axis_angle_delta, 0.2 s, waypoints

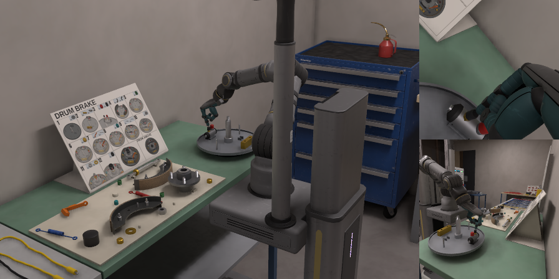R 496 -268 958, 0 0 -100, 100 6 0, 0, tips 18 37 68, 15 41 105, 5 36 63. Base. Camera -649 1283 1689, 55 -74 -38, -81 -58 -3

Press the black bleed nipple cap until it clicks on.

position: -0.1 -0.1 -0.7; rotation: -0.65 -0.72 0.24 0.1; thumb: 0.0 0.1 0.0; index: 0.0 0.0 0.0; middle: 0.0 0.0 0.1
base: 0.0 0.0 0.0
